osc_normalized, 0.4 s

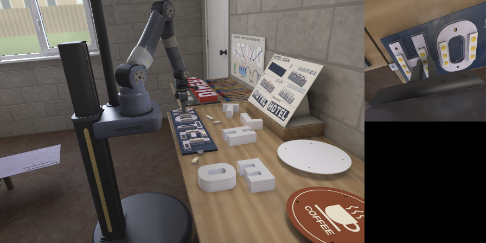R 320 237 40, 0 0 -100, 0 -100 0, 15. Base. Camera 151 -1136 540, 10 92 -38, 99 -14 -7

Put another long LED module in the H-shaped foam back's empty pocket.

[0.002, 0.001, -0.033, 0.000, 0.000, 0.000, 0.86, 0.000, 0.000, 0.000]
